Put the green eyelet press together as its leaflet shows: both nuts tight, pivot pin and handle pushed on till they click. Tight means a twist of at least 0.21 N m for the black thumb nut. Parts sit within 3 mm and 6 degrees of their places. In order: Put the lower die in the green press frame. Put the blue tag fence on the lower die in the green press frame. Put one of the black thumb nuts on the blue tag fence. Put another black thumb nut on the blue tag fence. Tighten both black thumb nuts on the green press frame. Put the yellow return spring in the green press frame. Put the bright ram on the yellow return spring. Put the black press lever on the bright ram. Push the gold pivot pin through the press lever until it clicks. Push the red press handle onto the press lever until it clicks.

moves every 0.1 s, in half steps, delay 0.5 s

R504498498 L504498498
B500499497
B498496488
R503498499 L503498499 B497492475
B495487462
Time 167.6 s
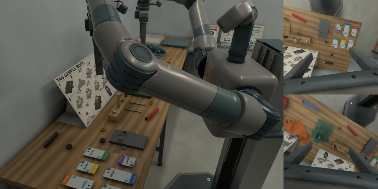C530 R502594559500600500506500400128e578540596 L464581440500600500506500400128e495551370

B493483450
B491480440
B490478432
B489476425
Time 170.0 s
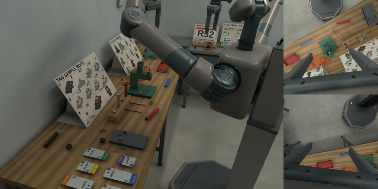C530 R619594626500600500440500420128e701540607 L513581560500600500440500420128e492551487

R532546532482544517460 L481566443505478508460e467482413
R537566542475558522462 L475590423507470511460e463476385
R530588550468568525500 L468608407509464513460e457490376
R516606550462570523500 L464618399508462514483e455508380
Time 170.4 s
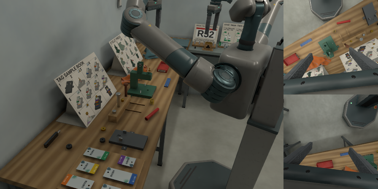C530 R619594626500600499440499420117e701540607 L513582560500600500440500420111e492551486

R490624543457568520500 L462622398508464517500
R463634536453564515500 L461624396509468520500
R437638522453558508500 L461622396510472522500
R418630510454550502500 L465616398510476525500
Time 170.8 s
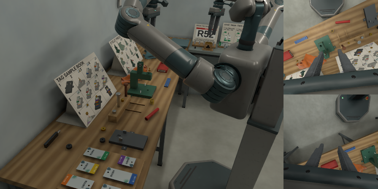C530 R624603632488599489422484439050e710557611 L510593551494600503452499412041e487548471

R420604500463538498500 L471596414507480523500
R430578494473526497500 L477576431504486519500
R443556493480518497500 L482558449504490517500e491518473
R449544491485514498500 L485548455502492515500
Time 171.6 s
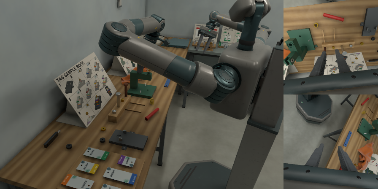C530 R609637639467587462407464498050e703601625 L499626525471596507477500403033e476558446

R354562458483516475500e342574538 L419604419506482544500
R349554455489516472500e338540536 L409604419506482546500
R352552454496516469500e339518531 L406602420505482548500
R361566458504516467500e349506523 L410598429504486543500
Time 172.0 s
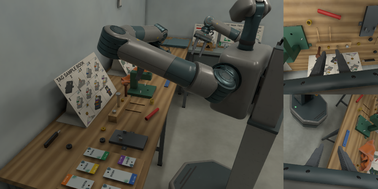C530 R597645637468584456406469510050e692618630 L494637515459591506484500401033e475561443

R376586465511516467500e360514512 L416594442504488535500
R398606471514514471500 L432580462502492523500
R420614473514512478500 L448562477
R448602477510510485500 L469538490500498507500
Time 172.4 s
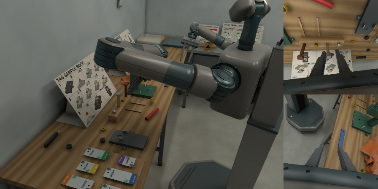C530 R577654631476584452403482518050e668627635 L482651505440580504492499400033e471572440

R472580478507506493500 L484520495
R488550485
R496526491
hold
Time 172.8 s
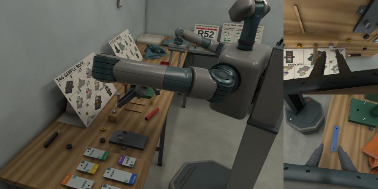C530 R559668627487590458403498525050e648630637 L471664498429570502498500400033e469583437

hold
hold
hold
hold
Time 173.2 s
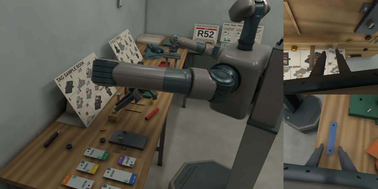C530 R556678624489591461404500527050e645634635 L469667498428569501498500400033e469585437

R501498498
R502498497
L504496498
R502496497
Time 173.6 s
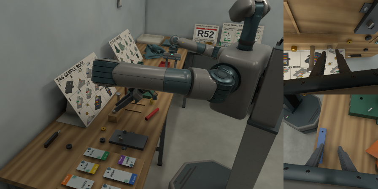C530 R556679624489591461404500527050e645635635 L468667498428569501498500400033e469586437

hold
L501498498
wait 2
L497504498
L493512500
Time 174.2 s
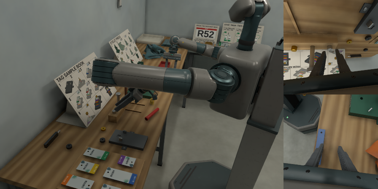C530 R556679624489591461404500527050e645635635 L469667498428569501498500400033e469585437

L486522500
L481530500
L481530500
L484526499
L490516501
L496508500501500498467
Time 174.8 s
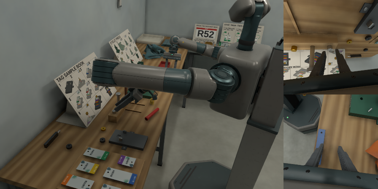C530 R556679624489591461404500527050e645635635 L468668498428569501498500400033e469586436

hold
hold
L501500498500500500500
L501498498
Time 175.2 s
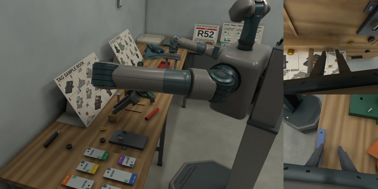C530 R556679624489591461404500527050e645635635 L465672498428569501498500400033e468589436

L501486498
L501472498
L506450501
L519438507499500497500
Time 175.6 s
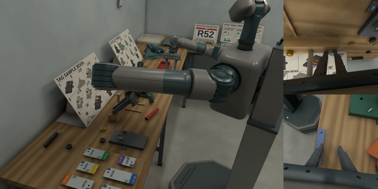C530 R556679624489591461404500527050e645635635 L465673498428570501498500400021e468589435

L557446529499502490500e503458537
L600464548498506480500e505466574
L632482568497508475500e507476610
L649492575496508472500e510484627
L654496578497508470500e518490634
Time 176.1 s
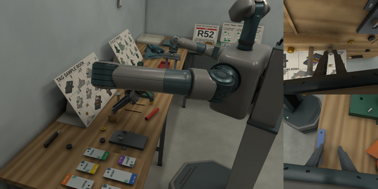C530 R556679624489591461404500527050e645635635 L465667499428570502498500400021e469586435

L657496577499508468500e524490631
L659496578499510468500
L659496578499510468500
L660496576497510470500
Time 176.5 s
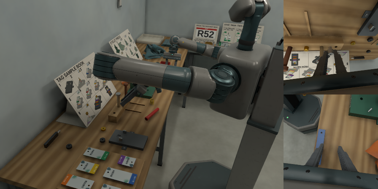C530 R556679624489591461404500527050e645635635 L482663507436577503495499400021e470581448

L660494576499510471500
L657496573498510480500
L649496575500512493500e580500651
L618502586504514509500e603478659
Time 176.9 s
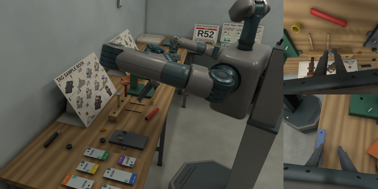C530 R556679624489591461404500527050e645635635 L505663519449586505490499400021e474580469

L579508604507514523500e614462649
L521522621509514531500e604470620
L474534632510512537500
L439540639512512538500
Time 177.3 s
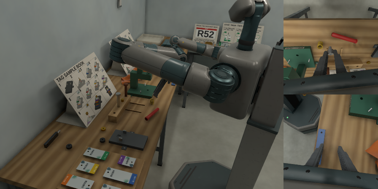C530 R556679624489591461404500527050e645635635 L529662531460591506485500401021e483581490

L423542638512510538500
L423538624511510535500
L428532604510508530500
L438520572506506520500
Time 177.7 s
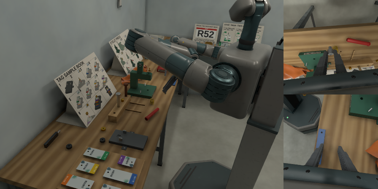C530 R556679624489591461404500527050e645634635 L537665548448585511478500402021e499576510

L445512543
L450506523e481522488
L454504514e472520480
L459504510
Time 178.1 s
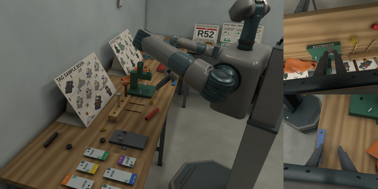C530 R556679624489591461404500527050e645635635 L526671568434573517474500403021e507580519

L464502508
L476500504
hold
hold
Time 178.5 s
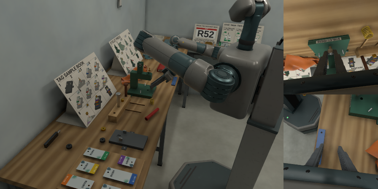C530 R556679624489591461404500527050e645634635 L518673574431570519473500404021e505583518

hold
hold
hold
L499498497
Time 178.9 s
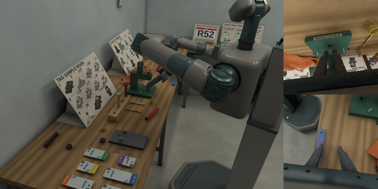C530 R556679624489591461404500527050e645634635 L513674575431570520473500404021e503583516

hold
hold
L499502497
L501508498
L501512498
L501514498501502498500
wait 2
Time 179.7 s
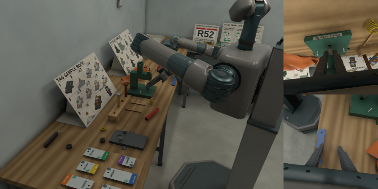C530 R556679624489591461404500527050e645634635 L513674575431570520473500404021e503583516

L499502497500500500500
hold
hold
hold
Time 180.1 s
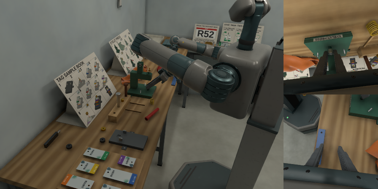C530 R556679624489591461404500527050e645634635 L513676576432570521472501404021e503585516

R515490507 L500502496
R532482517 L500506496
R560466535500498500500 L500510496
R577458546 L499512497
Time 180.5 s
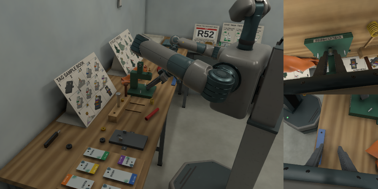C530 R556679624489591461404500527050e645634635 L513676576432570520472500404021e503585516

R573476538
R553502521 L499504497500500500515
R529526502
R513532494
R503524492
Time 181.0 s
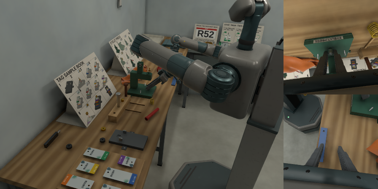C530 R561676627489591461404500527050e651632636 L513678576432570521472501404021e503586517

R501512494
R500504496
hold
hold
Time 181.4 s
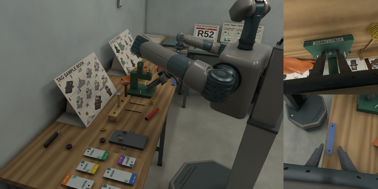C530 R569676631489591461404500526050e657631636 L513679575432570520472500404036e503587516

hold
hold
hold
hold
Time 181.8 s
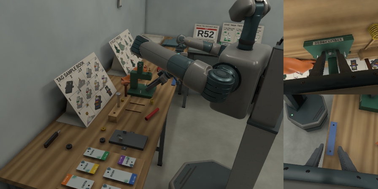C530 R569679630489591461404500526050e657631636 L513679575432570520472500404036e503587517

hold
R499496497
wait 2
R498510492 L513486494
R497522489 L528470489500500500513
R495534485500498500500 L546450479
R495536485 L556440464499498497500
R497528489 L538450427496496488500
R498516492500500500460 L509470388493494477500
R500506496500500500460 L482488355491492469500
